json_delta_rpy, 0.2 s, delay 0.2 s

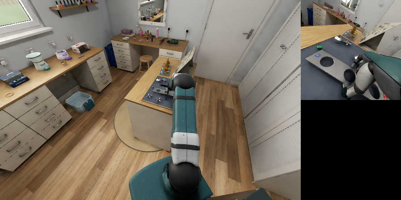R 709 -295 40, 17 17 -97, 72 -70 0, 32, tips 15 15 112, 16 78 114, 6 45 63. Base. Head -21 46. Camera 15 143 771, 64 -25 -72, -37 -93 0

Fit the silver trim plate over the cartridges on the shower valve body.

{"arm": {"position": {"x": -0.1, "y": 0.1, "z": 37.4}, "grip": 0.18}}
